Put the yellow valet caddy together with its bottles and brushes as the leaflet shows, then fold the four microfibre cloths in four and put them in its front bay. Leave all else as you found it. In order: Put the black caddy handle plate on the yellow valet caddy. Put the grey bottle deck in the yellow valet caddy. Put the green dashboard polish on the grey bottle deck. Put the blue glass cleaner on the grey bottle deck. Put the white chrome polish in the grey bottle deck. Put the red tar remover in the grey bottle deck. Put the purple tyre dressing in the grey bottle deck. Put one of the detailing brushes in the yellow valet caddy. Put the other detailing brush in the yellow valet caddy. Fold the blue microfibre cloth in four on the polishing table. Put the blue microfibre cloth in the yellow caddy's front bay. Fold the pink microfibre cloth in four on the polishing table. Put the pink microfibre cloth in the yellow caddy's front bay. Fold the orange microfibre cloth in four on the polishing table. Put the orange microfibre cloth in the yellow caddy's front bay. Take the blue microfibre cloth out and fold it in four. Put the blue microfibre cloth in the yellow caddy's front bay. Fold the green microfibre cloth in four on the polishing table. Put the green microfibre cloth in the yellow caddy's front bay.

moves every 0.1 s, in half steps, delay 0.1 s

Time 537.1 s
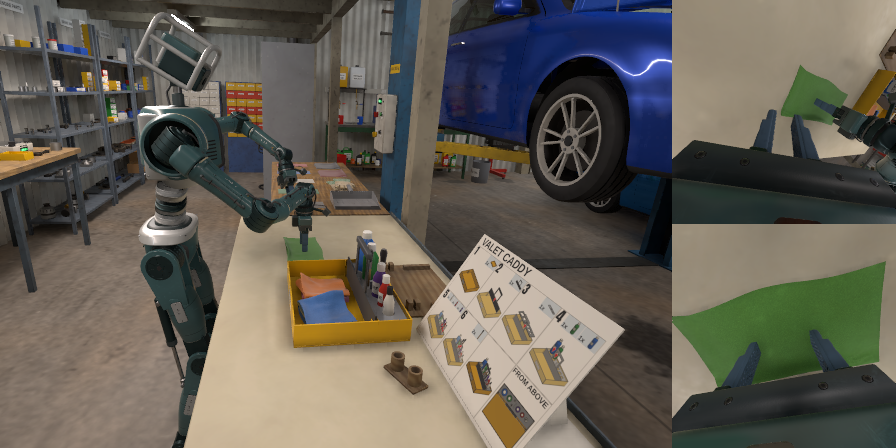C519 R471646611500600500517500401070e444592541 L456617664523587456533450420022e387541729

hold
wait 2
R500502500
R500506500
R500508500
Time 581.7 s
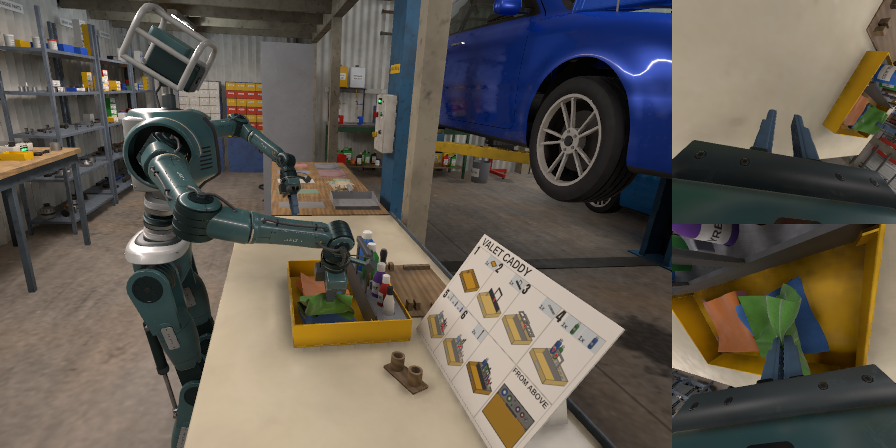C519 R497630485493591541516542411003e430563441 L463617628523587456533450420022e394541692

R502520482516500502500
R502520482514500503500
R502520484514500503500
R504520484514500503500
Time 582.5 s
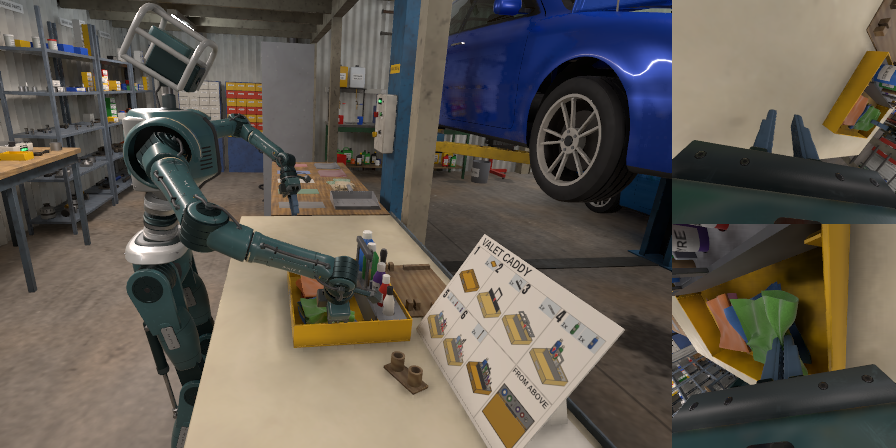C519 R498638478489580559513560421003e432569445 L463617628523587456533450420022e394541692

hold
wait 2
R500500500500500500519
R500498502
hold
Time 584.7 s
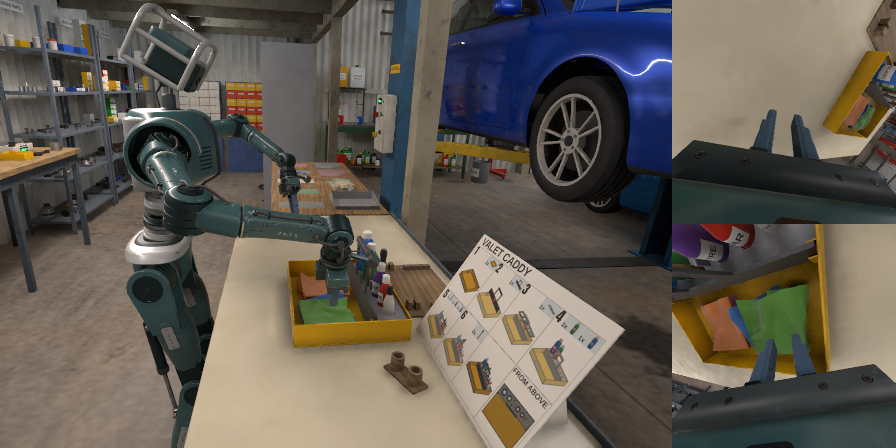C519 R498623474499594535516535408022e427559438 L463617628523587456533450420022e394541692

R491478537477502488500
R492476539477502490500
R492476539479500490500
R492478539479500490500
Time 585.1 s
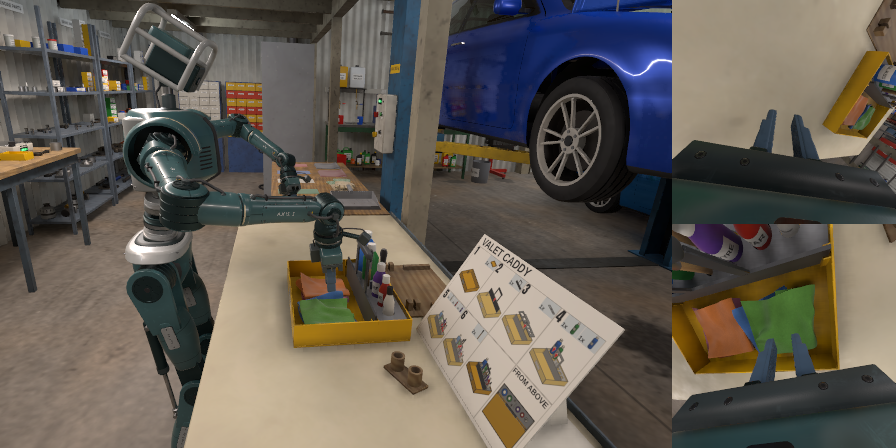C519 R497618482507598518517517403022e426557437 L463617628523587456533450420022e394541692

R492478539477500490500
R493478537479502490500
R496486522487502493500
R497496508496500498500
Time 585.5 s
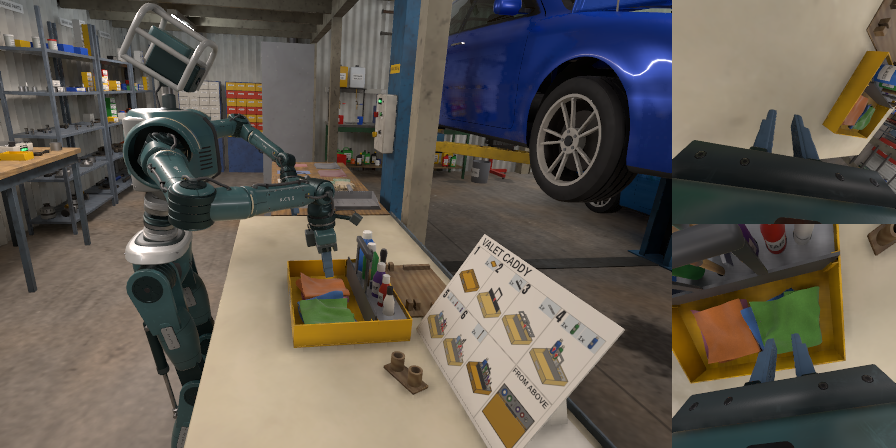C519 R495613489515599503517501401022e429557439 L463617628523587456533450420022e394541692

hold
hold
hold
R492486483501500492540 L493492509505506493540
R485472467502500482540 L483484516513514489540
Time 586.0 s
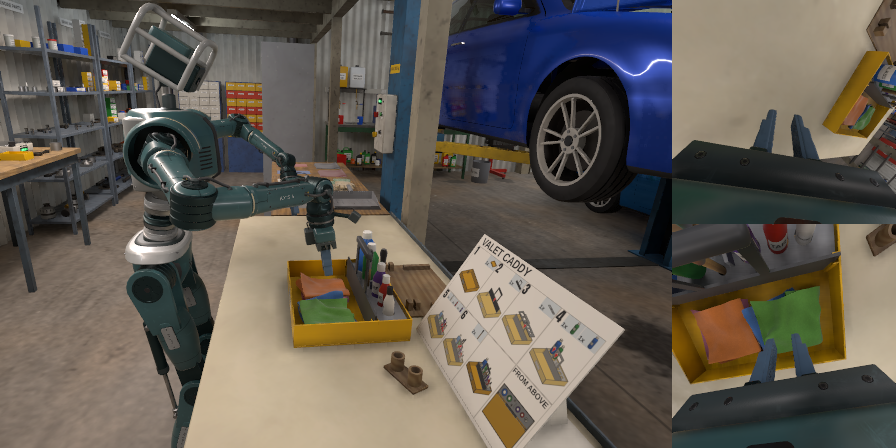C519 R495613490515599503517500401022e430557439 L463617628523587456533450420022e394541692

R480464460504500478540 L478478520517518486540
R480464462504500478540 L478478520517518486540
R482464463504500478535 L482480520515516487536
R482464463504500478500 L482480520515516487500
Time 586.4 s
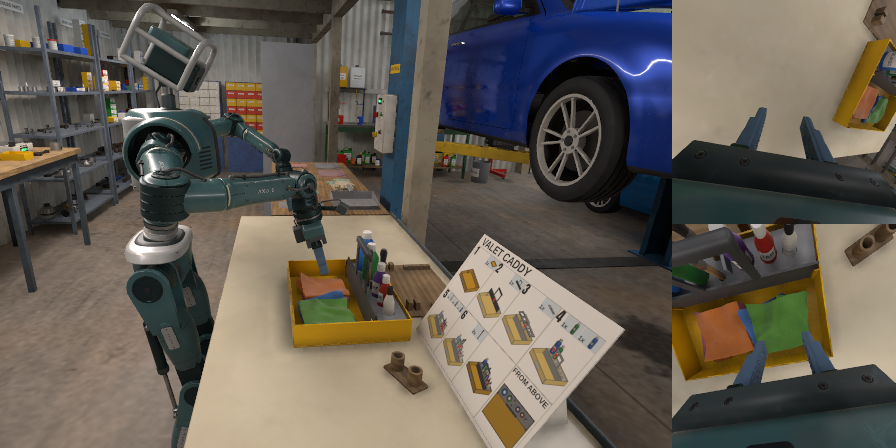C519 R492607482529596505517500401054e418551433 L459613631526589462520457412053e387541694

R480468462506496477500 L480480520515516487500
R477470464506494477500 L480480520517518486500
R473474466506490479500 L480482520517518486500
R471476471506486479500 L482480520515518487500
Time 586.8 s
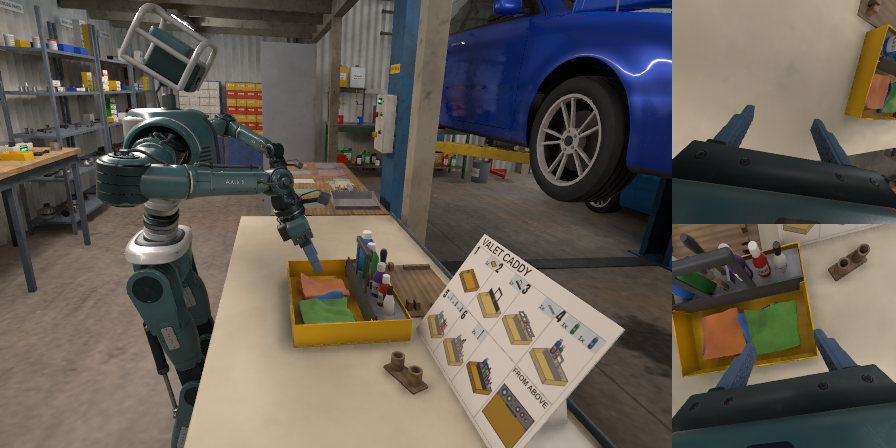C519 R487600475544589509519500402080e401542428 L455609635531590468505465406080e379541695

R469478469506484479500e414460500 L480480520515516487500
R469478469508486479500e418468506 L480480520515516487500
R469478469508486479500 L482478520517516484500
R469478471506484479500 L482478520517518484500
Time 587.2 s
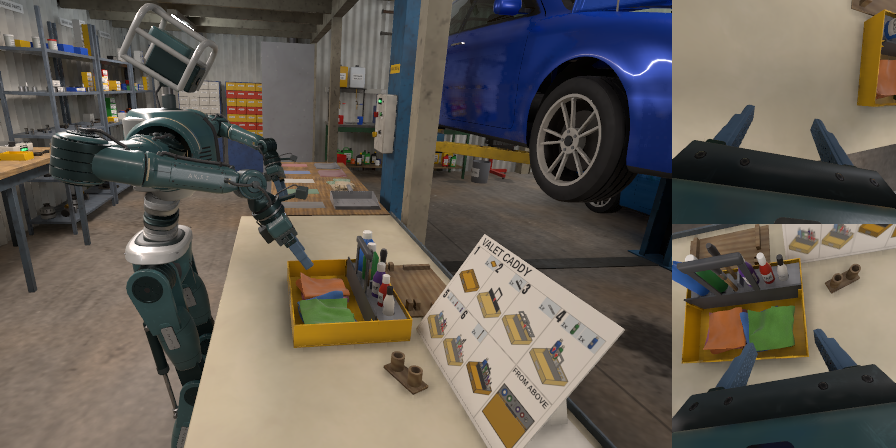C519 R481595469555581518529501404080e384533428 L451605640536589474490476403080e370543695

R469478471506484479500 L480480520515518487500
R471478471506486481500 L482480518513516489500
R482486480503492488500 L489486511509510493500
hold
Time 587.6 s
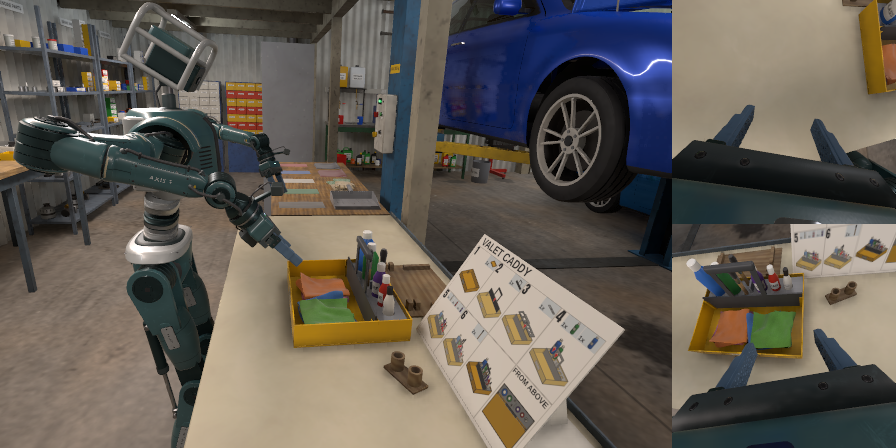C519 R474590463564572528539501408080e369530431 L447600644543588479476488404080e360546694

hold
hold
hold
hold
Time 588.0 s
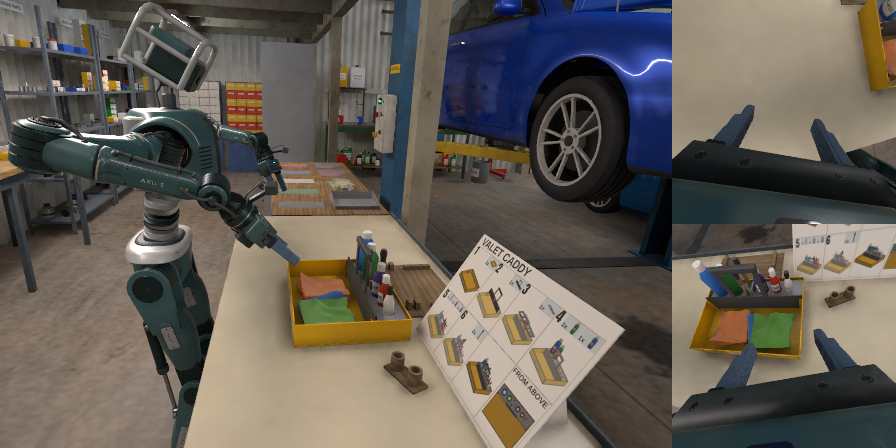C519 R474590462565570529541500409080e367530432 L446600644543588480475491404080e359547694

hold
hold
hold
hold
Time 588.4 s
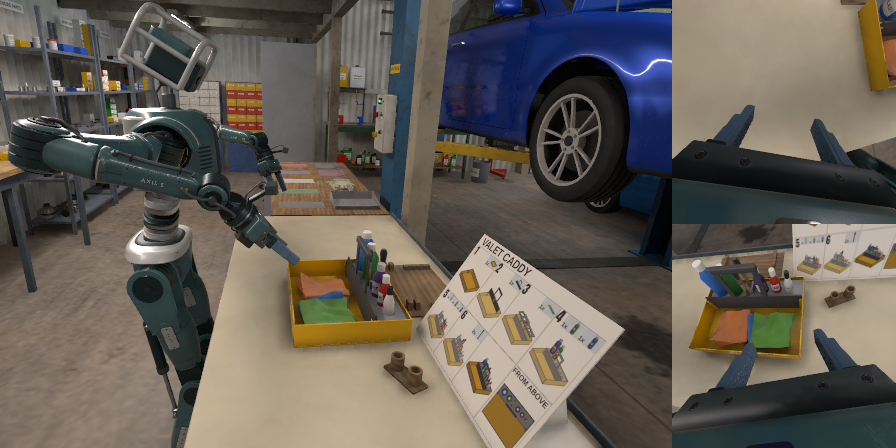C519 R474590462565570529541500409080e367530432 L446600644543588480475490404080e359547694

hold
hold
hold
hold
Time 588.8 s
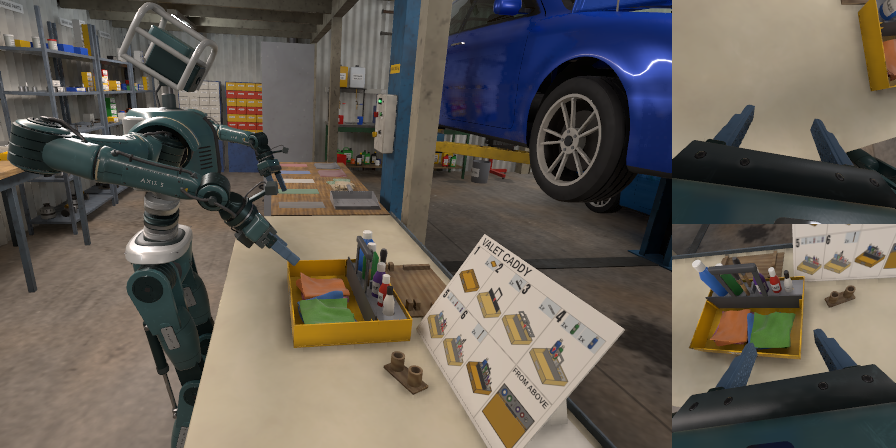C519 R474590462565570529541500409080e367530432 L446600644543588480475490404080e359547694

done
